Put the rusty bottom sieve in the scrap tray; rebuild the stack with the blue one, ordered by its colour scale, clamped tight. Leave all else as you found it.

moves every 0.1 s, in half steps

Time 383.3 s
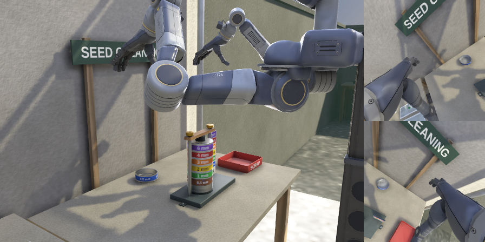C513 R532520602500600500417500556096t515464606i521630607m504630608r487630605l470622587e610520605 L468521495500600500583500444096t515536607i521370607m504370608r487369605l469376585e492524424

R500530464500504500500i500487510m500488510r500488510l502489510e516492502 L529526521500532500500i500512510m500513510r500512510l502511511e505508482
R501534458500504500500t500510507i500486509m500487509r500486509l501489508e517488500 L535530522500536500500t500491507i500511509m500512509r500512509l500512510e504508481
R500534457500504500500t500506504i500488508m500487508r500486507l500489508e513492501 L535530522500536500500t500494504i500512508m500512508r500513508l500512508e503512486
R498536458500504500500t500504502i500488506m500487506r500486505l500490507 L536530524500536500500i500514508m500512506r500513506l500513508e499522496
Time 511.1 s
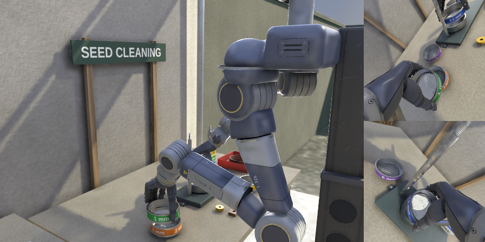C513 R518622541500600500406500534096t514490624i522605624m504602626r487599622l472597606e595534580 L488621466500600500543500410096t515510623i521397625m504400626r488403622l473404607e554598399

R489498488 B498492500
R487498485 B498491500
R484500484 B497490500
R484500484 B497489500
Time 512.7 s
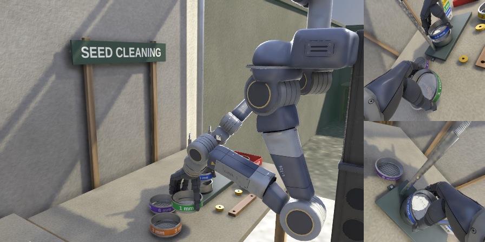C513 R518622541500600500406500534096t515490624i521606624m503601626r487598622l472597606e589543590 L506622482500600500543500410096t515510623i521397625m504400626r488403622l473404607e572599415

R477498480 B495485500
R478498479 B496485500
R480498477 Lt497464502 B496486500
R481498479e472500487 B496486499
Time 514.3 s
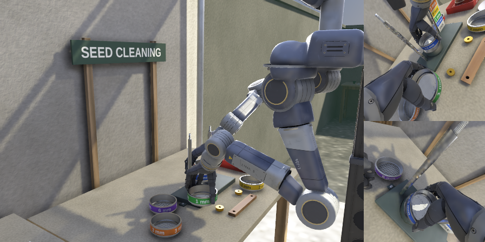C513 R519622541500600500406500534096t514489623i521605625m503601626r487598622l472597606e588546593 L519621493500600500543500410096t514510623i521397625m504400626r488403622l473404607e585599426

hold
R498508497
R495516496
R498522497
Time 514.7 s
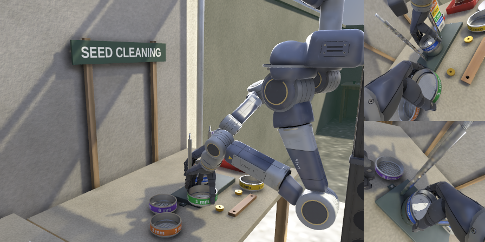C513 R518625541500600500406500534096t514489623i521605625m503601626r487598622l472597606e587548592 L519622493500600500543500410096t514510623i521397625m504400626r488403622l473404607e585599426

R502524499t500533504i499481504m501488500 Lt499464502m501520500
Rt500511503i499494502m500496501r500499500
Rt500499500i500501500m500501500r500501500l500501500
Rt500499500i500502499m500502500r500502500l500502499
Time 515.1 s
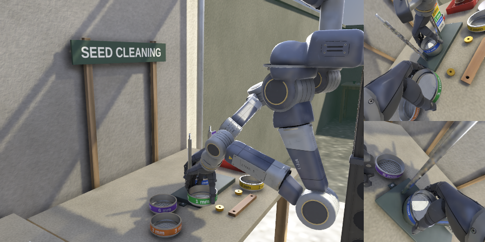C513 R518627541500600500406500534096t514485622i522607624m503602626r487599622l472598606e588550592 L519621493500600500543500410096t514510623i521397625m504400626r488403622l473404607e585598426

R500498500t501500500i500502498m500503500r500504500l500503499
R500494500t500499500i500504497m500504499r500505500l500504498
R502484499t500493496i499509493m500509496r500513496l500508495
R503466498t501494496i499511491e497476507
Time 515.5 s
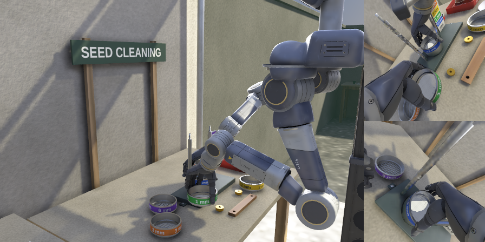C513 R517625541500600500406500534096t514480620i521612621m503609624r487608620l473603603e588549592 L519622493500600500543500410096t514510623i521397625m504400626r488403622l473404607e585599426

R505454497t501497498i500506495m501506497l500505497
R519456489t501501500i500499501r501503499l500505497
R536464475t500502501i500496504 L503498501
R561478458l499504497e500500500 L508496509
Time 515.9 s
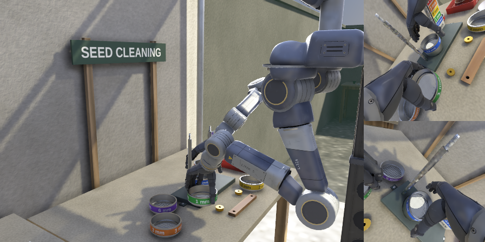C513 R521617538500600500406500534096t515480620i521614619m504613622r488613618l473607600e588545594 L519622493500600500543500410096t514510623i521397625m504400626r488403622l473404607e585599426

R582492447500498500500t500501500l499503498e499512496 L514494517
R594500453500488500500e511510502 L517492522
R595502472500478500500e528496517 L521492527
R588510505500468500500e559476537 L524490532500496500500t500465502
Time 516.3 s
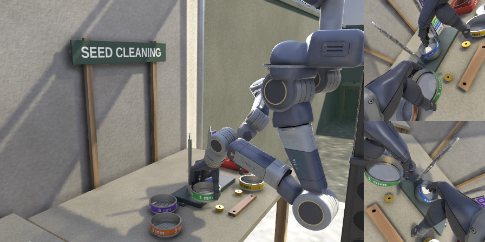C513 R542616529499600500403499523096t515481620i521613620m504613622r488614618l472610598e591546595 L523620498500600500543500410096t514510623i521397625m504400626r488403622l473404607e584599426

R582514536500464500500e586454548 L528490537500494500500
R577516556502462499500 L531488542501492502500
R573518561501460497500 L535486548501490502500
R570520564499462498500 L543484560500486500500
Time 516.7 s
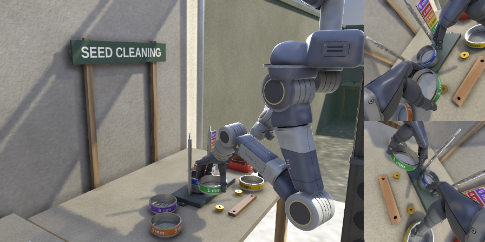C513 R559620541500600501400500494096t515481620i521613620m504613622r488614618l472610598e612534605 L530618509500600500550500413096t515510623i521397625m504400626r488403622l473404607e580600426

R570520564499462498500e606426513 L550482573500484500500
R568524560499462498500e590438501 L547482584501484502500
R563528554499464498500e586464495 L534482588501482502500
R546534539500476500500e575506493 L495488585500482500500
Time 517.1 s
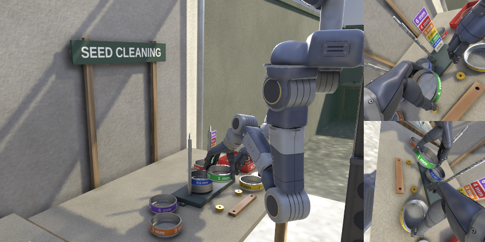C513 R571625553500600500405500470096t515481620i521613620m504613622r488614618l472610598e634522606 L538615525499600500559501419096t515510623i521397625m504400626r488403622l473404607e570603438

R525534522500490500500e554530494 L455496579500486500500
R509522506e527528496 L431502566500492500500
Re510508500 L427504552
R499498496500498500500 L440504536
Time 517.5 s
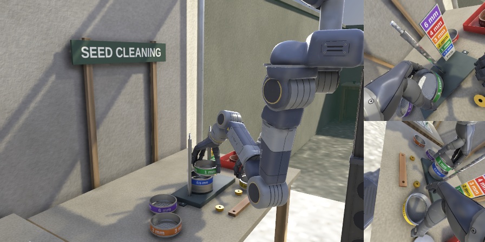C513 R575630556500600500406500466096t515481620i521613620m504613622r488614618l472610598e642527605 L524615541499600499564500424096t515510623i521397625m504400626r488403622l473404607e561602455

L455502523
L478500510
L494498502
hold
hold
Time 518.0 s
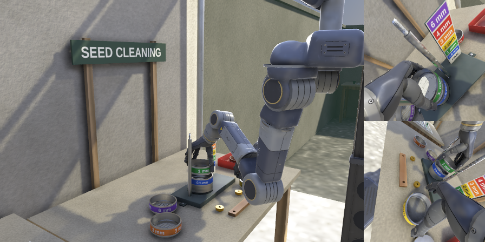C513 R575630556500600500406500465096t515481620i521613620m504613622r488614618l472610598e642527605 L520615544499600499564500423096t515510623i521397625m504400626r488403622l473404607e559601459

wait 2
R501500497 L499498496
Lt498464502i499522504m501519500
hold
R501498497
L501500497
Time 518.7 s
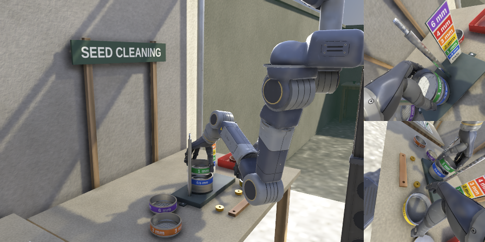C513 R575630556500600500406500465096t515481620i521613620m504613622r488614618l472610598e642527605 L519615544499600500564500423096t515510623i521397625m504400626r488403622l473404607e559601459

R501502497
R501526497e512536497 L501508497
R502546499t500505503i500495503m500496503r500495503l500492505e528564491 L502516499
R502544499t500506503m500495503r500494503e522558490 L502522499
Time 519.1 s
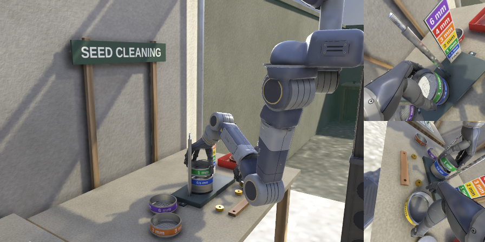C513 R575635556500600500406500465096t515482620i521612621m504612622r488613619l472609599e645534604 L519617544499600499564500423096t515510623i521397625m504400626r488403622l473404607e559601458

R501530497t500506503i500494503m500494503r500494503e514538493 L502522499t498473503i499516504m500515501r501505501
R499514496t500507502i500494502m500494501r500494501 Lt499491502i500505502m500505501r500502500l500499500
Ri500499501m500494501r500495501 Lt500501500i500501500m500499500r500499500
Rt500501500r500495500 Lt500501500i499500500m500498500r500498500l500498499
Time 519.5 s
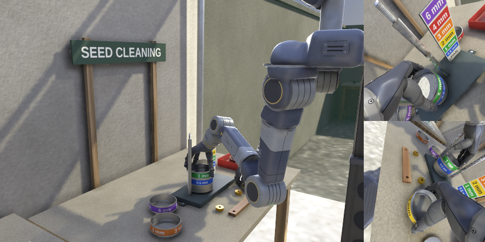C513 R575639556500600500406500465096t515488623i521607624m504604625r488604622l472603603e646539603 L520620544499600500564500423096t514513622i522394624m504399627r488403622l473403606e560602456

Rt500499500m500495500r500495500l500504498 L501498497t500501500i499499499m500496499r500496500l500497499
Rm499500500r500497500 L501494497t500501500i500497499m500495499r500495500l500496498
Rt500517504i500491503m500497501l500502499 L501484497t501507496i500489494m500489495r500487496l500487492
Rt501536505i500483505m500493501l500498501 L501466497i500487492m500492496
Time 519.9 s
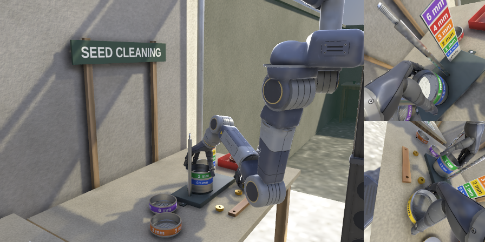C513 R575639556500600500406500465096t515485622i521608623m504603625r488600622l472606601e646539603 L520620544499600499564500423096t514516621i521393624m504395626r488398622l473401605e560601457

Rt501530504i500486503 L505454497t501503497i500495496l499491494
Rt500529504i499482505m500488500r500496501 L517456489t500499500i500501499m500498499r500497498
Rt500529504i499479505r500495501l500501499 L534466475i500503502
Rt501531504l500502499 L557478456
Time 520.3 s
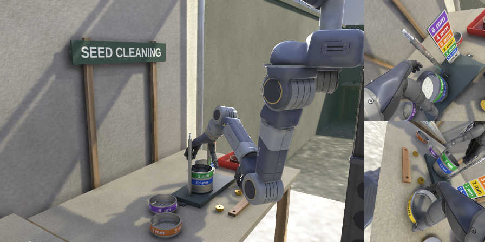C513 R575639556500600500406500465096t515490623i522607624m504602626r488600622l472604602e646539603 L522611542499600500564501423096t515520620i521386619m504388622r487388618l472390598e559601458

Rt501534504r500497500 L576490441t500499500r500499500
R502498499t501536504m501488500 L570500426t500499500i500501500
R502494499t501537504i498482504r500496500l501498501 L547506417
R499486498 L498514415
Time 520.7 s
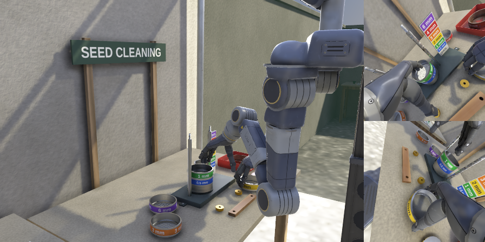C513 R575639556500600500406500465096t515490624i522605624m504602625r487600622l472605602e646538603 L537610527499600500564501423096t515519619i521388620m504387622r487386618l472389598e567603443

R499476498t501539503i498480504m501486500r501495501 L451520417
R497462495 L427522421
R492446488500502500500t500541503i499478505m501485500r501494501l500501499 L422522425
R479434476500514500500 L422522425
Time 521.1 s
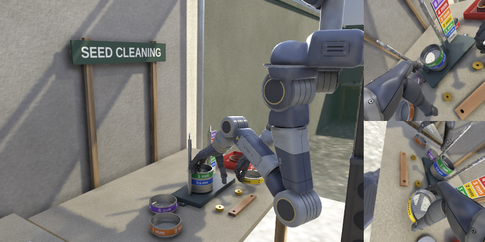C513 R574631555500600500406500466096t516491624i521606624m504603625r487600622l472604602e645532604 L524614510499600500564500423096t515519619i521388620m504387622r487386618l472389598e576602432

R462432463500524500500t499543502i499476505m501484500 L424522424
R449442450500530500500 L425522425
R441454441500534500500t499546502i498474505e447586497 L423524426500500500500
R437462439500536500500 L422522428
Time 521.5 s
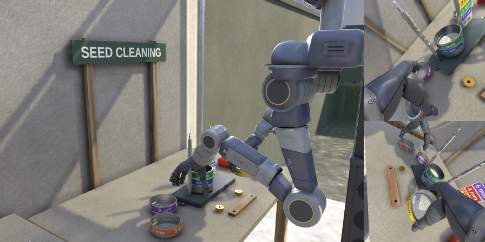C513 R563619546500600499401500486096t515490624i522606624m504602625r487599622l472605601e640541604 L507619494499600500564500423096t515519619i521388620m504387622r487386618l472389598e580601434

R435464440503536501500t500547501m501483500 L423524426
R437462439503536501500 L429526432500500500500
R436462442503536501500e372584454 L440530440
R430468454502536499500e372560447 L459534458
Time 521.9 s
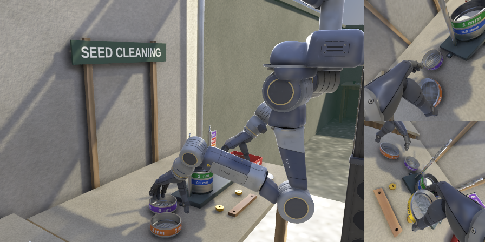C513 R551612534500600500401500510096t515491624i521605624m504602625r487599622l472605601e616563597 L493624481500600500564500423096t515519619i521388620m504387622r487386618l472389598e575602441

R423474468500534500500e388540446 L476536475
R420484499501526502500 L492522488
R419494526501516502500 L501506497
R422500546501508502500
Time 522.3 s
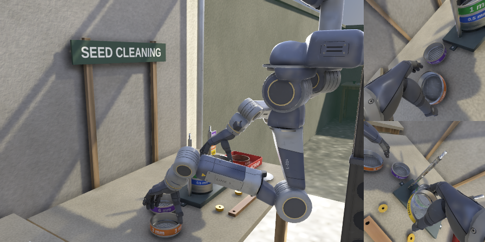C513 R531607532501600500406500533096t515491624i521605624m504602625r487599622l472605601e599568589 L488630476500600500564500423096t515519619i521388620m504387622r487386618l472389598e574603442

R431502547e488482508
R447502539e491480508
R463500528
R481500515
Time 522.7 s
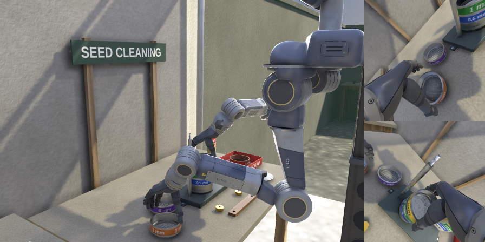C513 R519608540500600500406500534096t515491624i521605624m504602625r487599622l472605601e596564590 L488630476500600500564500423096t515519619i521388620m504387622r487386618l472389598e575603442

hold
Rt499546501r502493501
hold
R502498499
hold
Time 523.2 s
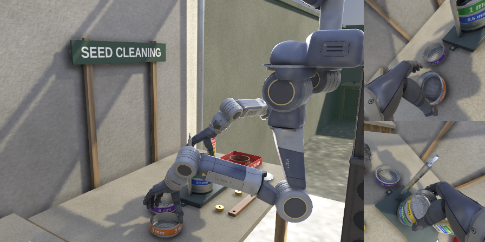C513 R518608541500600500406500534096t515491624i521605624m504602625r488600622l472605601e597564590 L488630476500600500564500423096t515519619i521388620m504387622r487386618l472389598e575603442

L501498502
hold
hold
hold
R503508498 L502526499
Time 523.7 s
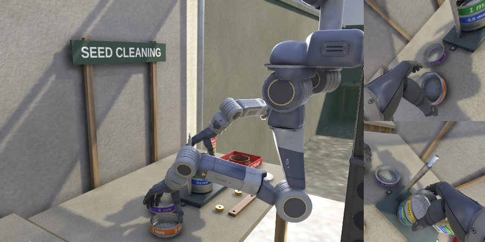C513 R518608541500600500406500534096t515491624i521605624m504602625r488600622l472605601e596564590 L488630477500600500564500423096t515519619i521388620m504387622r487386618l472389598e574603442

R503516498501500502500 L503552498t500497502i500504502m500504502r500505503l500504503
R504522499 L504550499t500496503i500504503m500505503r500506503l500505503
R503524501t499534503i498481504m501487500r501495501 L502530499t500496503i500504503r500506503l500504503
R502514499t499511502i499494502m500496500r500498500 L502514499t500495503i500506503m500505502r500506501l500505503
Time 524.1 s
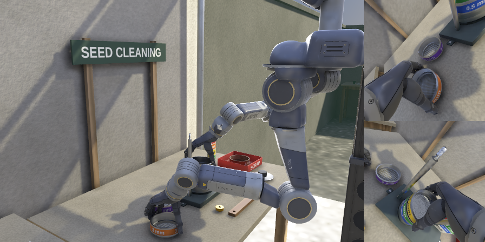C513 R518613541499600501406499534096t515491624i521605624m504602625r488600622l472605601e598567589 L488639477500600500564500423096t515516622i521390623m504392624r488392621l472394601e577602440

Rt500499500i500501500m500501500r500501500l500501500 Lt500493502i500504501m500505501r500505501l500503502
R502500499t500499500i500502499m500502500r500502500l500502499 Lt500497501i500503501m500505501r500506500l500503502
R502498499t500499500i500502499m500504500r500504500l500503498 Lm500505500r500505500
R502494499t501499500i500504497m500505499r500505500l500504497 Lm500505500r500505500
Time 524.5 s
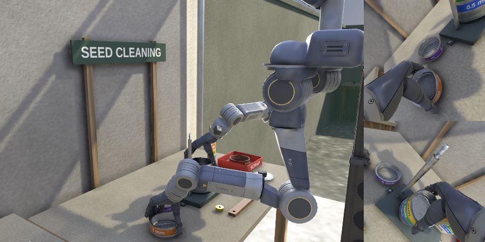C513 R518613541499600501406499534096t514485622i521608623m504605625r488602622l473605602e598567589 L488640477500600500564500423096t515516622i521392623m504397625r488399622l472397603e577602440

R502486499t501493496i500509493m500508496r500511496l500507495 Lr500505500l500502501
R502468499i500510492l500505496 Lt500489503i499506502m500501500r500501500l501504502
R502450499t500496497i500506495r500507497l499503497e487476509 Lt500471506i499514504m500505501r500501500
R497444502t500501500i500499501l499501499e482470510 Lt501455504i499523505m501510501
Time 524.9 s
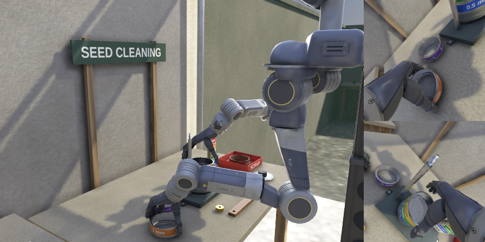C513 R518607541499600501406499534096t515479619i522617617m504612622r488612618l473609599e596564590 L488639477499600500564501423096t515514622i521394624m504399625r488402621l472401605e577602440

R485448510i500496504e481470508 Lt501452503i499525505m501512501r500503501
R459466528l499503498 Lm501512500
R431484547 Lt501455502r500505501
R420494560e477478499 L501502497r500507501
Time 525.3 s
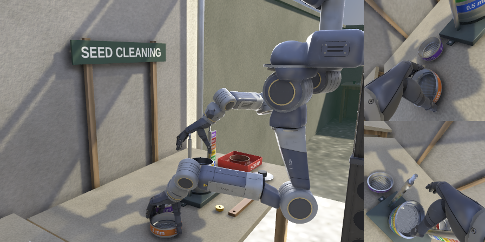C513 R509599547499600501406499534096t515481619i521613620m504613621r488613618l472610598e592559591 L488639477499600500564500423096t515512623i521394624m504399626r487402622l473401605e577602440

R424500566500498500500l500500499e483480500 L501498497
R454512578500492500500l500499500e511492509 L502488499
R489524587501486502500e542502522 L503476498
R526534589499482503500e568512529 L506458501
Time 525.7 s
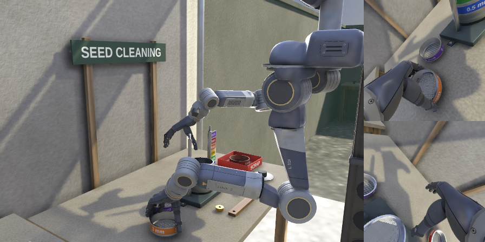C513 R499602563500600501404500528096t515482620i521613621m504613621r488613618l472610598e594557593 L488637477500600500564500423096t515512623i521394624m504400626r487403622l473401605e577602441

R547538584498480501500e581518527 L510442508
R555538581500480500500e582516521 L526432524
R554540579500480500500e579512516 L544432540
R554540579500480500500e573510511 L560444553
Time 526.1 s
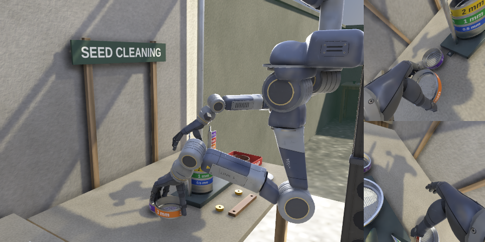C513 R509611581500600500401500514096t515482620i521613621m504613621r488613618l472610598e611560598 L493624482499600500564500423096t515512623i521394624m504400626r487403622l473401605e576602440

R554540579500480500500e565508507 L569458562
R554540579500480500500e557508502 L571464565t500455502m500512500r501506500
R553540578500480500500e545510498 L573464564
R547544569502482499500e533514495 L573466564r501504500
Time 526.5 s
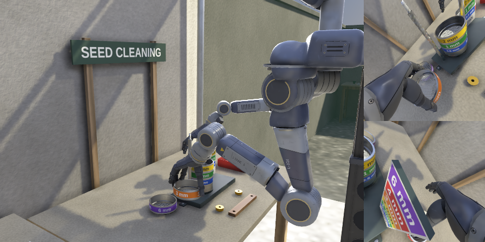C513 R521620599500600500400500499096t515482620i521613621m504613621r488613618l472610598e624562598 L509615496499600500564500423096t515512623i521395624m503400626r487403622l473401605e578602435

R541544560502484499500e520518491 L571466565t500454502r501502500
R529542539500488500500e509518489 L571464565
R516538520 L571464565
R506522505 L571466565
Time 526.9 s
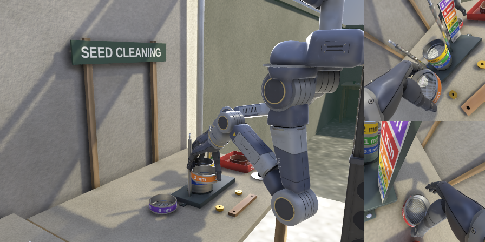C513 R527628608500600499400500491096t515482620i521613621m504613621r488613618l472610598e627566596 L522609508499600500564500423096t514512623i522395624m503400626r488402621l473401605e573602436

R502506499 L570466564
L563466568
R501498497 L546470575
L501480577
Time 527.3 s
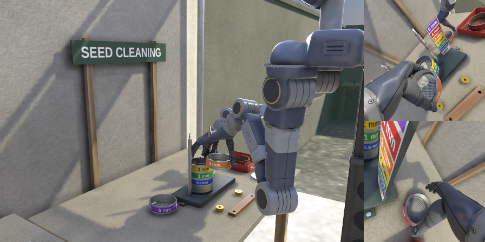C513 R527630608500600500400500491096t515482620i521613621m504613621r488613618l472610598e627566596 L537601526499600500564500423096t514512623i522395624m503400626r488402621l473401605e564603449

L457492573
L435500561
L432504549
L442504535t502455502m501512500r500503501
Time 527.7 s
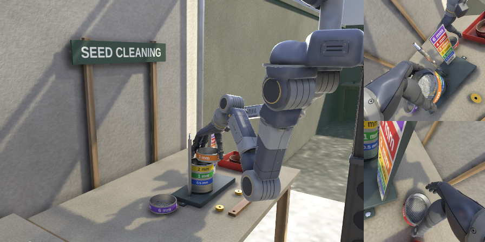C513 R527630609500600500400500491096t515482620i521613621m504613621r488613618l472610598e627566596 L526601540500600499564499423096t514512623i522395624m503400626r488402621l473401605e557600463

L457502522
L478500510r500504501
Lr500507501
hold
